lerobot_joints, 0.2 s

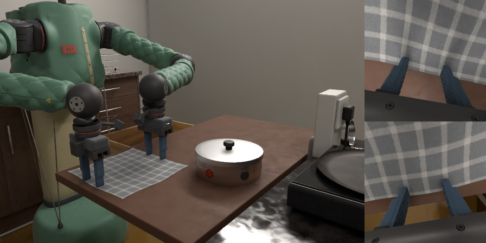R joints 76 52 -86 85 81 -82 -57, 864 -412 795, 0 0 -100, 100 1 0, 50. L joints 74 5 -83 69 73 -89 -26, 862 -179 796, 0 0 -100, -100 -1 0, 50. Torso joints 621. Base. Camera 1535 -809 1146, -64 72 -26, 75 66 -2
{"right_j1.pos": 75.8, "right_j2.pos": 52.4, "right_j3.pos": -85.5, "right_j4.pos": 85.3, "right_j5.pos": 81.5, "right_j6.pos": -81.9, "right_j7.pos": -57.5, "right_grip.pos": 46, "left_j1.pos": 74.1, "left_j2.pos": 5.0, "left_j3.pos": -82.5, "left_j4.pos": 69.0, "left_j5.pos": 72.8, "left_j6.pos": -89.3, "left_j7.pos": -26.3, "left_grip.pos": 46, "t1.pos": 620.7, "forward.pos": 0.0, "left.pos": 0.0, "turn_left.pos": 0.0}

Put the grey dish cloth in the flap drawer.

{"right_j1.pos": 75.5, "right_j2.pos": 52.3, "right_j3.pos": -85.6, "right_j4.pos": 85.1, "right_j5.pos": 81.4, "right_j6.pos": -81.7, "right_j7.pos": -57.5, "right_grip.pos": 46, "left_j1.pos": 73.9, "left_j2.pos": 4.9, "left_j3.pos": -82.6, "left_j4.pos": 68.8, "left_j5.pos": 72.6, "left_j6.pos": -89.2, "left_j7.pos": -26.3, "left_grip.pos": 46, "t1.pos": 620.7, "forward.pos": -0.2, "left.pos": 0.0, "turn_left.pos": 0.0}
